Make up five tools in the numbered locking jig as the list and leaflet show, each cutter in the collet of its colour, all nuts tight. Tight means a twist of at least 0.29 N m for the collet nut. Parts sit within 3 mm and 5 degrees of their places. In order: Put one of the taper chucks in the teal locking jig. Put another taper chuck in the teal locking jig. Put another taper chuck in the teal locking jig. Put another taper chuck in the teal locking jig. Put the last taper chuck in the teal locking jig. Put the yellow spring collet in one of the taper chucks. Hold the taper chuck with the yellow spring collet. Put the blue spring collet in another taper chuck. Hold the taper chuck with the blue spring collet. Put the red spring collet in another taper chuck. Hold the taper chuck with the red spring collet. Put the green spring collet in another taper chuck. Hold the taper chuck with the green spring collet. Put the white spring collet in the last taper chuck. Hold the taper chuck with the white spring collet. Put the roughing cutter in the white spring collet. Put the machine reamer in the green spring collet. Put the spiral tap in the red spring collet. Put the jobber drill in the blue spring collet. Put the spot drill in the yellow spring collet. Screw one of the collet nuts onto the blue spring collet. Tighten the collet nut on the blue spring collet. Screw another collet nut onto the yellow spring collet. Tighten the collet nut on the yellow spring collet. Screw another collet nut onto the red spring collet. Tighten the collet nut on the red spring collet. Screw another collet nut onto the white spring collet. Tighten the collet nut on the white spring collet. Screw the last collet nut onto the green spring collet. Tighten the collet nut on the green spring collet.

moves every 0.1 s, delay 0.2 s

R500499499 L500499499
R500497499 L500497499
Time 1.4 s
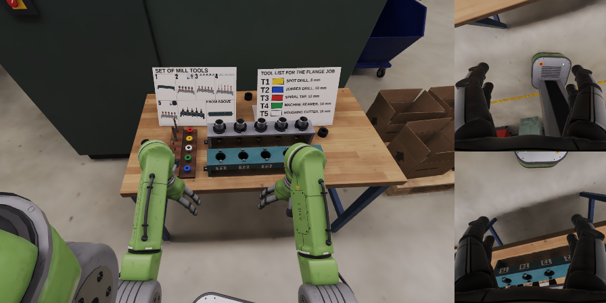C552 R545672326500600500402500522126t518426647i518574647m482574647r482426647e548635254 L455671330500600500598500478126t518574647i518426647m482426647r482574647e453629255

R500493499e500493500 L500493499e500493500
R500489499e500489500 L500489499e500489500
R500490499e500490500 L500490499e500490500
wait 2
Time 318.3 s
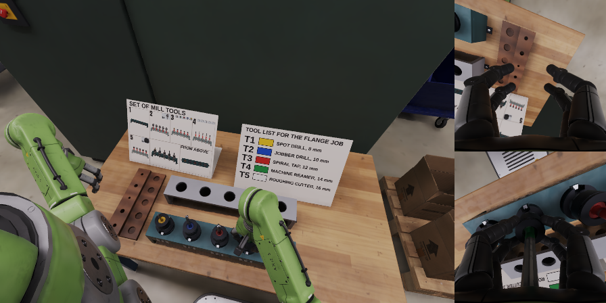C552 R517684303500600500421500562031t519477646i518524646m482522646r482478645e547643235 L383658339500600499400500493050t518533647i518467646m482467647r482533647e431611280

R500498499500556500500t500499500i500499500m500499500r500501500
R500498499500545500500i500501500m500501500r500499500
R500498498500524500500t500499500i500502500m500502500r500499500
Rt500499500i500502500m500502500r500499500
Rt500498500i500502500m500502500r500498500
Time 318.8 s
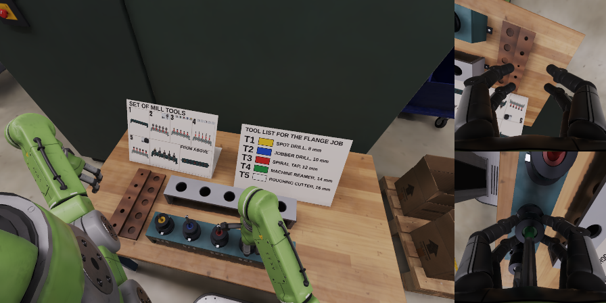C552 R516683303500600500499500600035t519475646i518525647m482524646r482475646e546646237 L383658339500600499400500493050t518533647i518467646m482467647r482533647e430611280

Rt500494500i500506500m500507500r500494500
R501500499500494501500i500505500m500508500r500493500
R501500499500475501500
R501500499500456500500m500502500r500498500
R501500499500446500500t499499500
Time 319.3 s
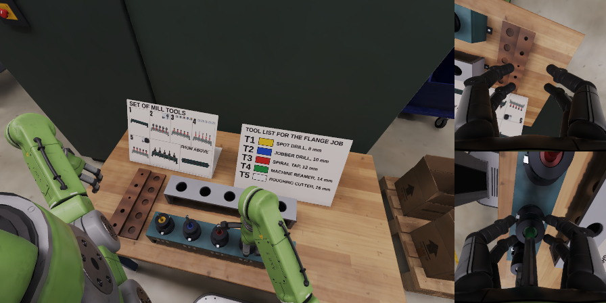C552 R516683303499600500494500600046t519469646i518531647m482531646r482469646e547646237 L383659339500600499400500493050t518533647i518467646m482467647r482533647e431611280

R501500498500443500500
R501499499501443500500e501491497
R501499499501443500500
R501499499500443501500
R501500499500443501500
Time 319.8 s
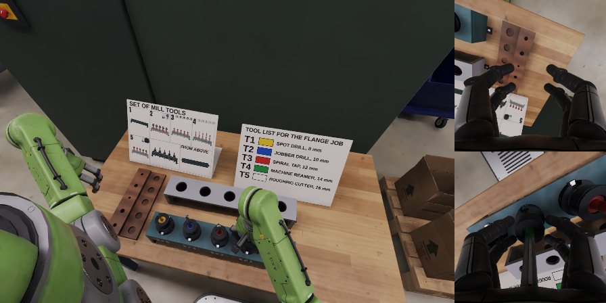C552 R516683303500600500415500553048t518468646i518532647m482532646r482468646e547643236 L383658339500600499400500493050t518533647i518467646m482467647r482533647e431611280

R501500499500444500500
R501500498501444500500
R501499499501444500500
R500499498500443500500
R500499499500443500500
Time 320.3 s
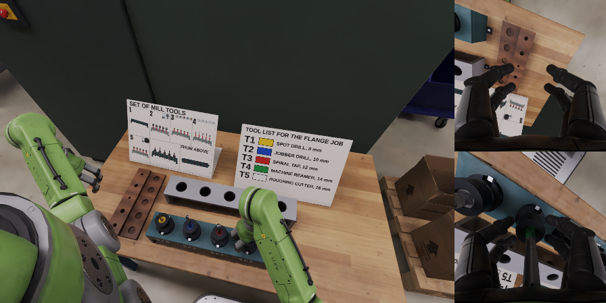C552 R516683303500600500410500457048t518468646i518532647m482532646r482468646e547640235 L383658339500600499400500493050t518533647i518467646m482467647r482533647e431611280

R501500499500444501500
R501500499501444501500
R501499499501443501500
R501499498501443500500
R501499499500443500500
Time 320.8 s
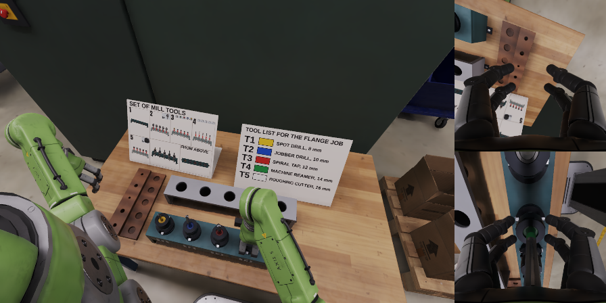C552 R516683303499600500488500401048t518468646i518532647m482532646r482468646e548636235 L383658339500600499400500493050t518533647i518467646m482467647r482533647e431611280

R500500499500443500500
R501499499501444501500
R501499498501444501500e501489497
R501499499501444500500
R501500499500443500500
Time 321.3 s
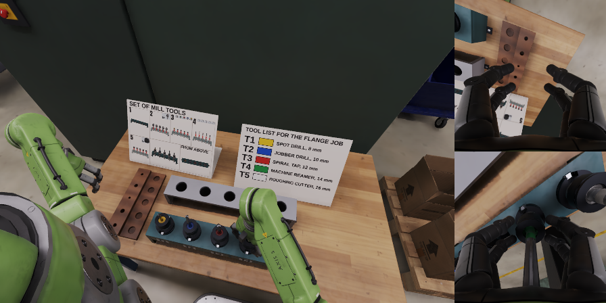C552 R516683303499600500577500437048t518468646i518532647m482532646r482468646e548633234 L383658339500600499400500493050t518533647i518467646m482467647r482533647e431611280

R501500499500443500500t500503500i500497500m500497500r500503500
R501499499500443501500t500508500i500491500m500491500r500508500
R500499499501448501500t500503500i500498500m500499500r500501500
R501499499501468501500t500506499i500490498m500490498r500509498
R501500498500488500500t500502500i500497500m500498500r500502500
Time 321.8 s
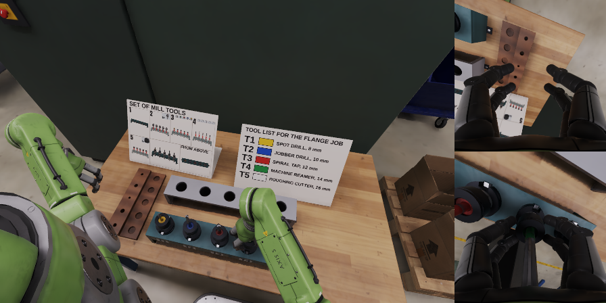C552 R516683303500600499595501531039t518473646i518527647m482528646r482472646e548628234 L383658339500600499400500493050t518533647i518467646m482467647r482533647e431611280

Rt500504500i500495500m500496500r500504500
Ri500495499m500496500r500504500
R501500499500506500500t500509497i500485495m500486496r500514496
R501500499500525500500t500515495i500477491m500478492r500522492
R501500499500546500500t500513495i500480493m500481493r500520493
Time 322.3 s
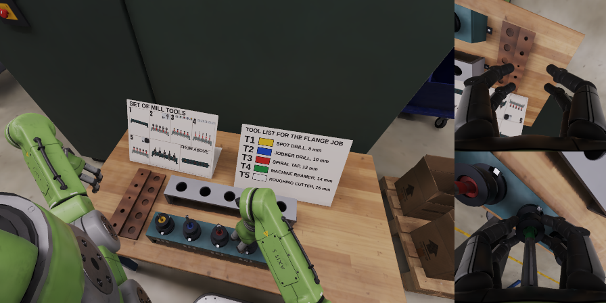C552 R516683303500600500588500548034t518475646i518525647m482525646r482474646e548627233 L383658339500600499400500493050t518533647i518467646m482467647r482533647e431611280

R500499499500557500500t500512496r500519494
R500499499500559500500t500514495i500478492m500479492r500521493
R500499499500558500500t500516494i500475490m500477491r500524491
R500499499500558500500t500518493i500472488m500474489r500527489
R500499499500559499500i500472489
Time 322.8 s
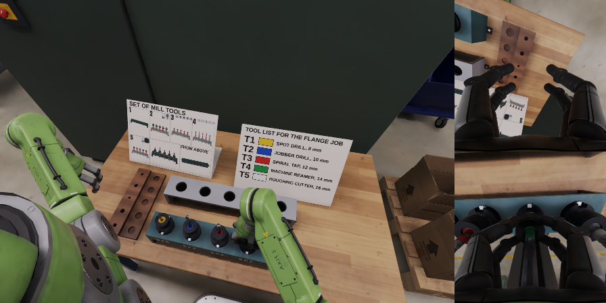C552 R516683303499600499594501467030t519477646i518523646m482523646r482476645e548630234 L383658339500600499400500493050t518533647i518467646m482467647r482533647e430611280

R500499499500559499500t499517494r500526490
R501499499500558500500
R501499499500558500500
R501499499500558500500
R500499499499559500500
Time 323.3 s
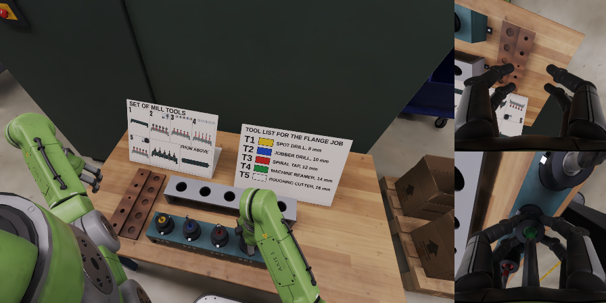C552 R516683303499600500520500402029t519478645i518523646m482522645r482477645e548634234 L383658339500600499400500493050t518533647i518467646m482467647r482533647e431611280

R501499499499559500500
R501499499500559500500
R501499499500558500500
R501499499499558500500
R501499499499559500500
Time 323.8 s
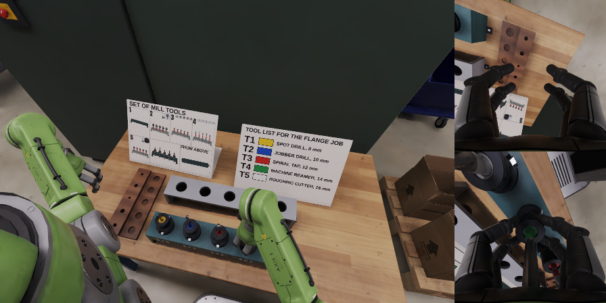C552 R516683303500600500426500433029t519478646i518523646m482522645r482477645e548638234 L383658339500600499400500493050t518533647i518467646m482467647r482533647e431611280

R501499499500559500500
R501499499500558500500
R501499499500558500500
R501499499500559500500
R501499499500559500500
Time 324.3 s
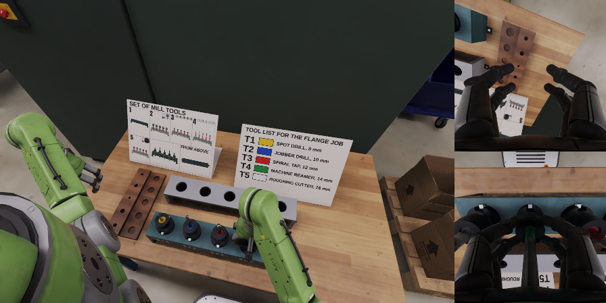C552 R516683303500600500404500529029t519478646i518523646m482522645r482477645e547642235 L383658339500600499400500493050t518533647i518467646m482467647r482533647e431611280

R501499499499558500500
R501499499499557500500
R501499499500549500500
R501499499500538500500
R501499499500523500500i501474489m501474489r501526490
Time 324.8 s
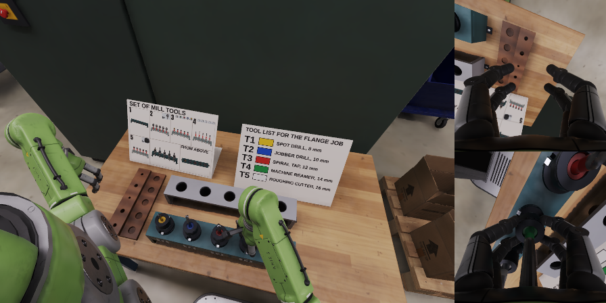C552 R516684303500600499473501596030t519477646i518523646m482522645r482477645e547645237 L383658339500600499400500493050t518533647i518467646m482467647r482533647e431611280

hold
Rt500519493i501476490m501473489r501525490
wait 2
Rt499517493i501477490m501473489r501525490
R502500498i501477491m501474490r501524491
Rt499516494i501478491m501474490r501524491
Ri501478491m501474490r501524491
Ri501477491m501474490r501524491
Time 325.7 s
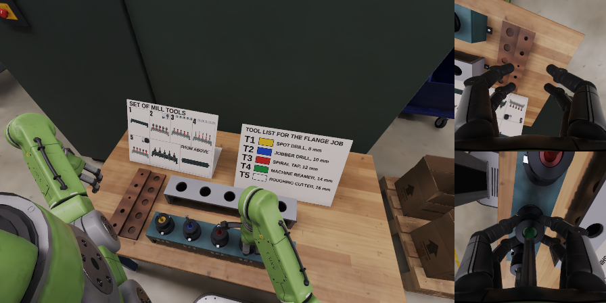C552 R516683303499600499498501600028t519478646i518521646m482524646r482477645e547646237 L383658339500600499400500493050t518533647i518467646m482467647r482533647e431611280

Ri501478491m501474490r501524491
Rt499515494i501479491m501475490r501523491
Rt499507498i501489497m501488497r501511497
Rt500499500i500500501m500500501r500500501
Ri500501500m500501500r500499500
Rt500499500i500501500m500501500r500499500
Rt500499499i500501499m500501499r500499499
Rt500497500i500502500m500502500r500497500
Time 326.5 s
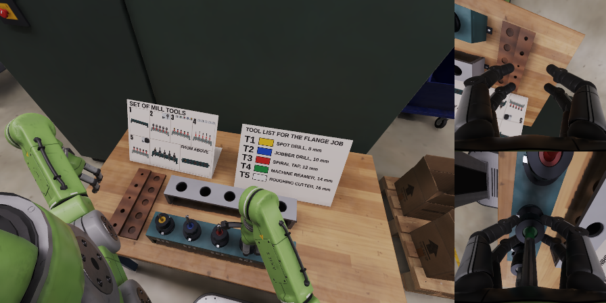C552 R516683303499600500499500600032t519476646i518524646m482526646r482475646e547646237 L383658339500600499400500493050t518533647i518467646m482467647r482533647e431611280

Rt500492500i500509500m500507500r500492500
Rt499491501i500510500r500492501
Rt499494501m500504501r500495501
Rt499499500i500503500m500501500
R501493499501499500500t500501500
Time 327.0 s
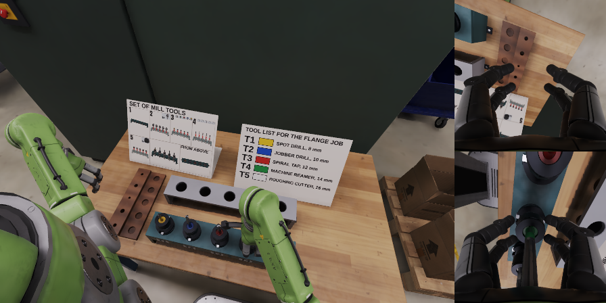C552 R517684303499600499500501600050t519467646i518532646m482532646r482468646e547646237 L383658339500600499400500493050t518533647i518467646m482467647r482533647e431611280

R501483500501497499500t500499500m500501500r500499500e499490502
R506472502501494499500t500493500i500506500m500507500r500493500e499479503
R513462505500492500500t500488500i500511500m500513500r500488500e500467504
R523459509500491500500t500487500i500513500m500514500r500487500e501461504
R531461514500490500500e501459506
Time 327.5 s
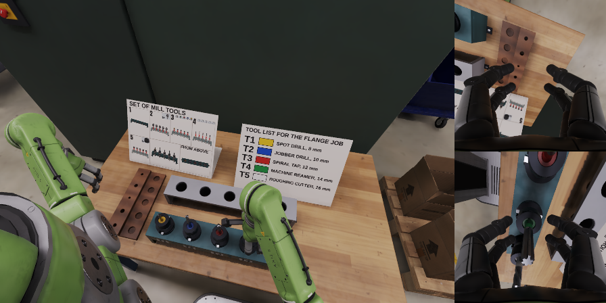C552 R518676304500600500494500600058t518463646i518537646m482536646r482464647e547642237 L383658339500600499400500493050t518533647i518467646m482467647r482533647e431611280

R539468520500490500500e502463508
R545474523500490500500e502470512
R549481525501490499500r500499500e503479516
R551486526501490499500
R552489526501490499500
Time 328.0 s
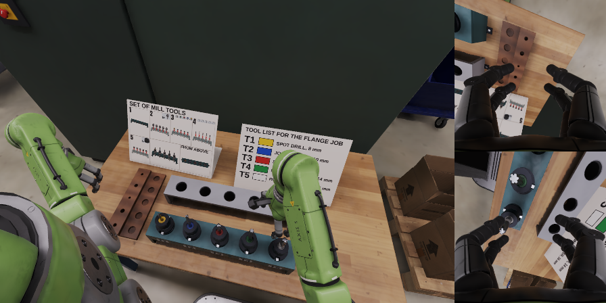C552 R536659313499600499477501597080t518452646i518547646m482548646r482453647e547623241 L383658339500600499400500493050t518533647i518467646m482467647r482533647e430611280

R553490526501490499500
R554490526501490499500
R554491525501491499500
R555491521501491499500
R556493515501490499500
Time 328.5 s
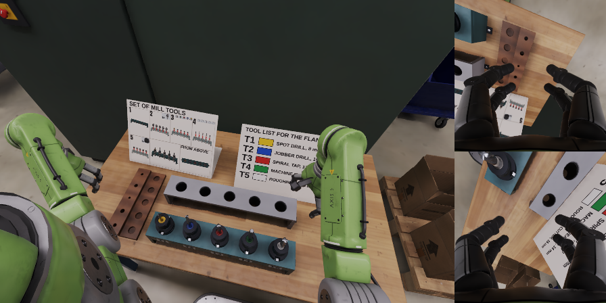C552 R563655326500600499460501592080t518452647i518547646m482548646r482452647e552616252 L383658339500600500400500493050t518533647i518467646m482467647r482533647e430611280

R556495506501490499500
R556497497501490499500
R554499488501490499500
R552501479501490499500e516495494
R549504471501491499500e513496488
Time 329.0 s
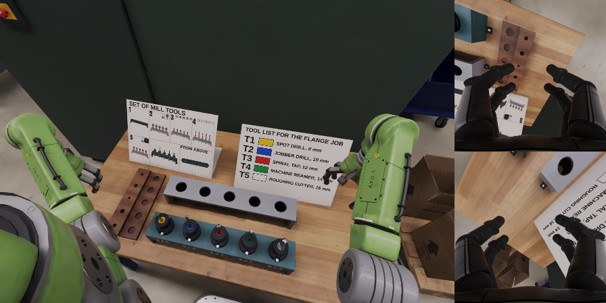C552 R591652330500600499445500583080t518452647i518547646m482548646r482452647e561611261 L383658339500600499400500493050t518533647i518467646m482467647r482533647e430611280

R545505464501491499500e510501484
R543506460500490499500e509507484
R541507457500490500500
R540508457500491500500
R540508458500491499500
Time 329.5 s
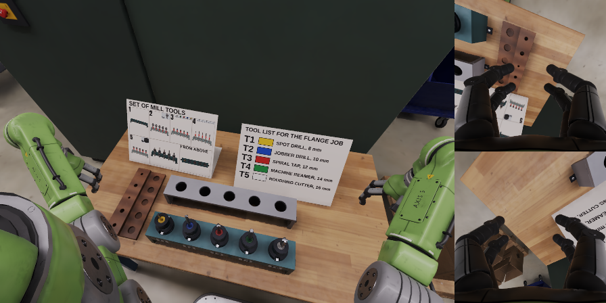C552 R614654314500600501431500572080t518452647i518548646m482548646r482452647e567610255 L383658339500600500400500493050t518533647i518467646m482467647r482533647e430611280

R540508457499490499500e511504489
R540508457499490499500e513503491
R540507458499490499500e514501491
R539507459500490499500
R533506465500492499500
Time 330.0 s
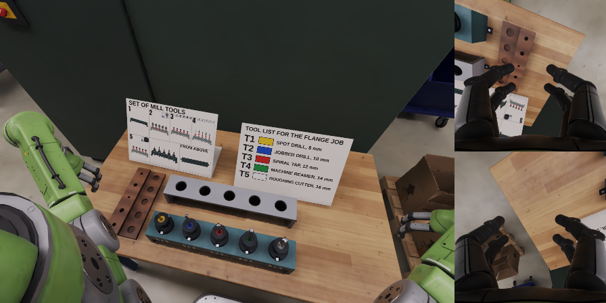C552 R635658292500600501420499559080t518452647i518548646m482548646r482452647e573611249 L383657339500600500400500492050t518533647i518467646m482467647r482533647e430611280

R523505474500494500500
R513502485499496499500
R505500494
hold
hold
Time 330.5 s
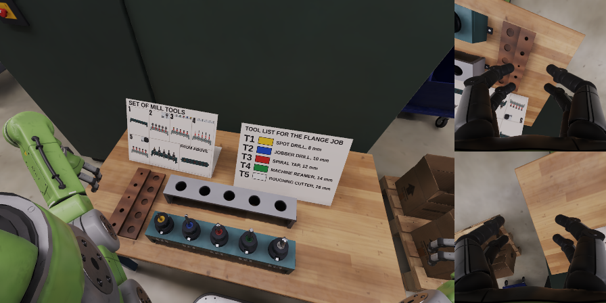C552 R647661279500600500413500549080t518452647i518548646m482548646r482452647e579611246 L383657339500600500400500492050t518533647i518467646m482467647r482533647e430611281

hold
hold
hold
R499500499
hold
hold
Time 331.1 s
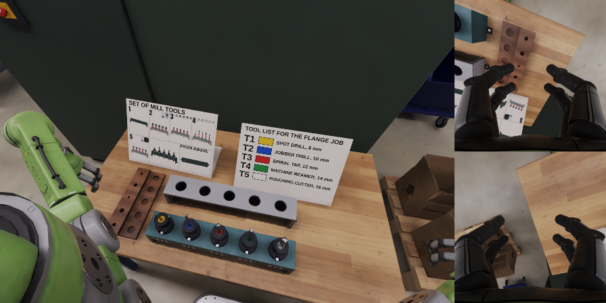C552 R647661279501600500413501550080t518452647i518548646m482548646r482452647e579611245 L383657339500600500400500493050t518533647i518467646m482467647r482533647e430611280

hold
hold
hold
hold
hold
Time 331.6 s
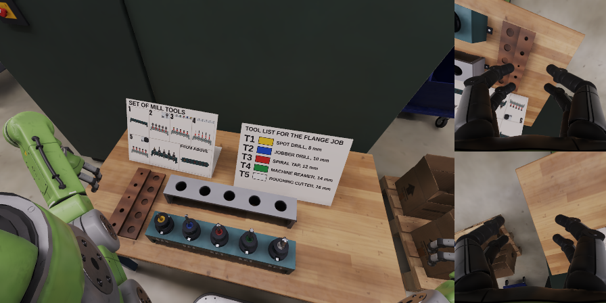C552 R647661279501600500413501550080t518452647i518548646m482548646r482452647e578611245 L383657339500600499400500493050t518533647i518467646m482467647r482533647e430611280

hold
hold
hold
hold
hold
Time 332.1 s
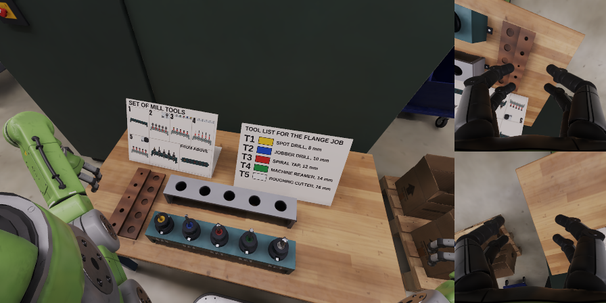C552 R647661279501600500413501550080t518452647i518548646m482548646r482452647e578611245 L383657339500600500400500493050t518533647i518467646m482467647r482533647e430611280

done
